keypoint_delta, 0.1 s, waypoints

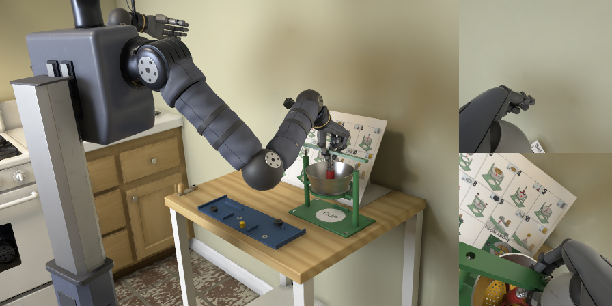R 264 485 1294, -2 100 7, 81 -2 59, 2, tips 16 38 122, 23 54 123, 6 56 123, -10 43 56, -22 42 51. L -165 82 1612, 98 19 0, 3 -16 -99, 96, tips 15 12 123, 21 -106 124, 4 -106 125, -13 -107 122, -28 -104 102. Base. Camera 693, -3 33 94, 100 8 0

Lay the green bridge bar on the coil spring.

R500481500504500503497500498t499512496i498492497m500494497r500499500l500500500 L499499500t500500500 B500500500
